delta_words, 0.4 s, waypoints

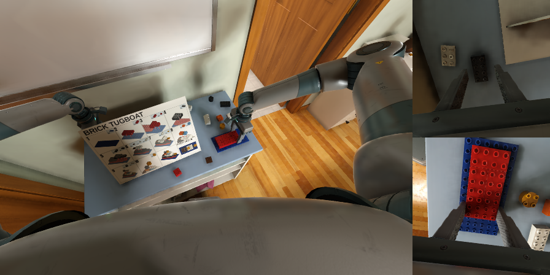R 163 700 405, 0 100 0, -38 0 92, 62. L -508 675 379, 1 100 0, 38 0 -93, 56. Base. Head -5 61. Camera 725, 0 87 49, 100 0 0

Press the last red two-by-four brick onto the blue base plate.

R down 5 tipaway 0 close 10 L down 1 away 1 tipaway 0 B500500500
